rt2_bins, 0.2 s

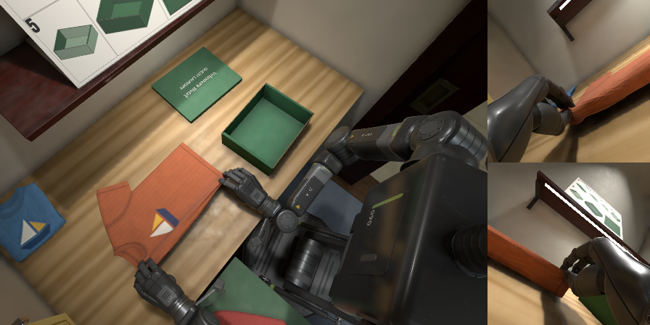R 417 -43 41, 87 -16 -47, 46 -9 88, 0, tips 16 52 119, 24 59 125, 3 58 125, -13 53 122, -28 56 109. L 483 269 36, 69 -16 -71, -69 16 -71, 0, tips 10 -50 119, 21 -58 125, 5 -62 126, -12 -55 122, -27 -56 109. Base. Camera 296 172 857, 11 -34 -93, -89 -45 6

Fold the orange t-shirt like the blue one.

0 124 128 127 128 127 128 255 128 128 128 128 128 128 128 128 128 128 128 128 128 128 128 125 129 127 128 128 128 255 128 128 128 128 128 128 128 128 128 128 128 128 128 128 128 128 128 128
